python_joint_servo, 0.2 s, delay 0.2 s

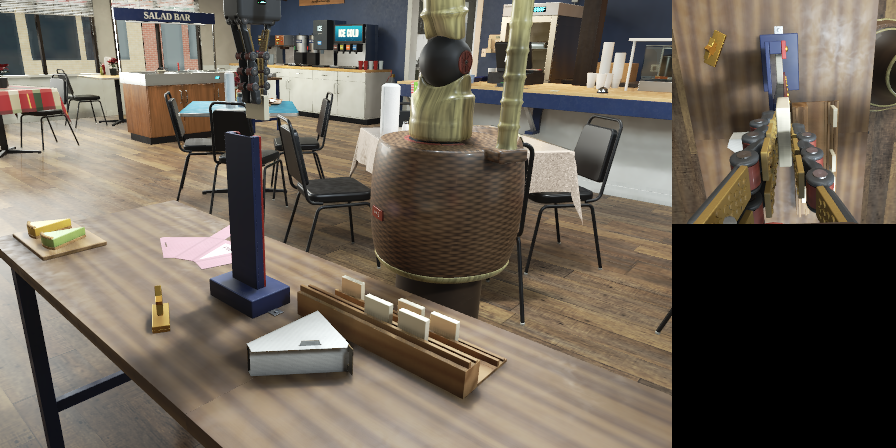R joints -21 9 18 93 0 60 86, 551 201 431, -1 0 -100, -91 -42 1, 11. Torso joints 291. Base. Camera 760 1163 511, -34 -88 -32, -94 35 1
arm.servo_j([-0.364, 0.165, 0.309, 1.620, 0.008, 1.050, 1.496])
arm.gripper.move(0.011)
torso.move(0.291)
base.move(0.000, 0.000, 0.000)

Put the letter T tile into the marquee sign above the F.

arm.servo_j([-0.300, 0.196, 0.325, 1.610, -0.004, 1.011, 1.438])
arm.gripper.move(0.000)
